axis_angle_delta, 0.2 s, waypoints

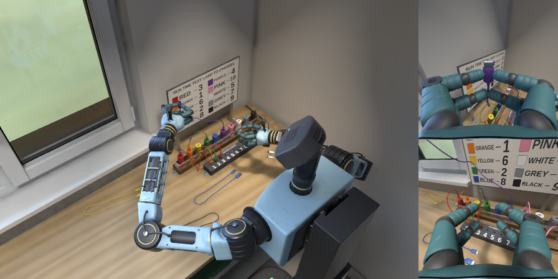R 507 -203 205, 89 37 -27, 37 -93 -5, 31, tips 18 -24 131, 19 24 131, -19 23 131, -19 -23 131. L 610 46 432, 58 -81 0, -81 -58 0, 10, tips 19 13 108, 19 -13 108, -19 -7 108, -19 7 109. Base. Camera -286 624 1294, 56 -44 -70, -64 -77 -2

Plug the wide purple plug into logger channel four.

right position: -2.0 7.6 2.3; rotation: 0.59 0.68 0.43 36.1; gripper: 3.1; thumb: 0.0 -0.1 0.0; index: 0.0 -0.1 0.0; middle: 0.0 0.0 0.0; ring: 0.0 0.0 0.0
left position: 0.1 0.1 0.0; rotation: 0.31 0.70 0.64 0.1; gripper: 0.0; thumb: 0.0 -0.1 -0.1; index: 0.0 0.2 -0.1; middle: 0.0 0.3 -0.2; ring: 0.0 -0.3 -0.2
base: 0.0 0.0 0.0
